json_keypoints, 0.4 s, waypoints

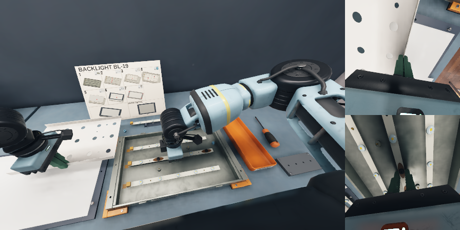R 398 -53 34, 1 1 -100, -100 0 -1, 15. L 412 334 85, 1 0 -100, -100 0 -1, 1. Base. Head -10 45. Camera 182 -14 493, 70 -13 -70, -18 -98 0
{"right": {"points": [396.7, -54.1, 153.5, 415.4, -53.3, 33.7, 380.5, -53.4, 33.3]}, "left": {"points": [411.4, 334.3, 204.7, 402.2, 334.1, 84.6, 422.8, 334.2, 84.8]}, "base": [0.0, 0.0, 0.000], "head": [-0.178, 0.780]}

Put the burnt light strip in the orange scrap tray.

{"right": {"points": [408.2, -93.3, 201.6, 419.7, -94.6, 81.7, 399.8, -91.1, 81.5]}, "left": {"points": [411.0, 334.3, 205.0, 402.2, 334.1, 84.9, 422.5, 334.2, 85.1]}}
